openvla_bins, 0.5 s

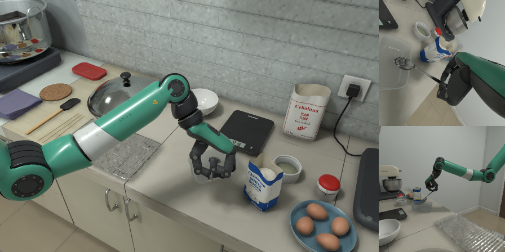R 61 141 819, -11 94 33, 98 15 -10, 0, tips 25 43 133, 28 67 135, 9 55 88. Camera 754, 1 -78 -63

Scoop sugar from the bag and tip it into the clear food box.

147 107 129 71 98 109 1 128 128 128 128 128 128 128 128 128
